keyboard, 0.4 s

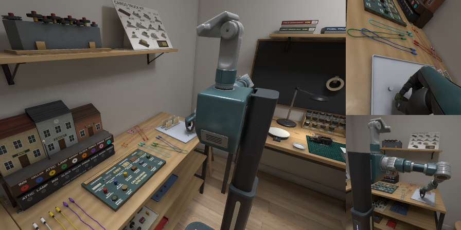R 148 638 1163, 0 100 0, -97 -1 -26, 3, tips 15 34 125, 16 59 125, 7 45 64, -10 42 57, -22 42 52. Base. Camera 680, 1 40 91, 100 -2 0

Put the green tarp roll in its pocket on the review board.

> a3 r4 s5 i1 x3 B -3 63 0.1
